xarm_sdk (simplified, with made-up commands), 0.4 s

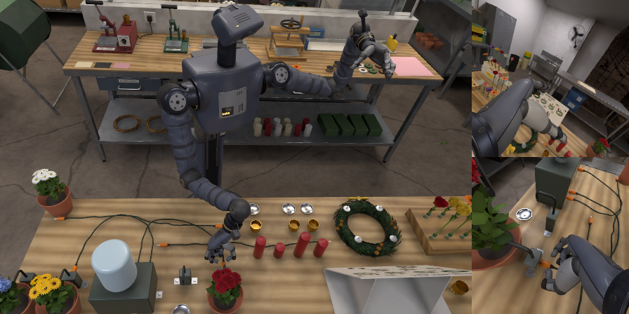R 554 -249 60, 47 6 -88, -41 -87 -27, 16, tips 16 26 106, 17 69 108, 7 44 73, -10 40 65, -21 39 57. L 387 381 605, 48 -78 -40, -88 -44 -20, 96, tips 15 12 123, 21 -106 124, 4 -106 125, -13 -107 122, -28 -104 102. Base. Camera 993 -514 1114, -60 38 -71, 48 88 7
right.set_servo_cartesian([554.4, -249.2, 60.0, -162.8, -22.9, -31.8])
right.set_gripper_position(138)
right.move_thumb(16.5, 25.7, 106.4)
right.move_index(17.0, 69.0, 107.5)
right.move_middle(6.6, 43.6, 73.4)
right.move_ring(-9.6, 40.4, 65.0)
right.move_little(-21.4, 39.2, 56.9)
left.set_servo_cartesian([387.2, 380.9, 604.9, -153.9, -63.7, -87.3])
left.set_gripper_position(850)
left.move_thumb(15.0, 12.0, 123.1)
left.move_index(21.1, -105.6, 124.2)
left.move_middle(4.0, -106.2, 125.3)
left.move_ring(-12.6, -106.9, 121.5)
left.move_little(-28.2, -104.4, 102.2)
base.move(0.0, 0.0, 0.0)

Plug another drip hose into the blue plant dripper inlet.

right.set_servo_cartesian([511.3, -257.6, 72.3, -164.0, -24.0, -34.1])
right.set_gripper_position(140)
right.move_thumb(16.4, 25.7, 106.2)
right.move_index(16.8, 69.2, 107.6)
right.move_middle(6.6, 43.7, 73.9)
right.move_ring(-9.7, 40.4, 65.9)
right.move_little(-21.4, 39.3, 59.1)
left.set_servo_cartesian([386.9, 380.7, 605.1, -153.9, -63.7, -87.3])
base.move(0.1, 0.0, 0.0)
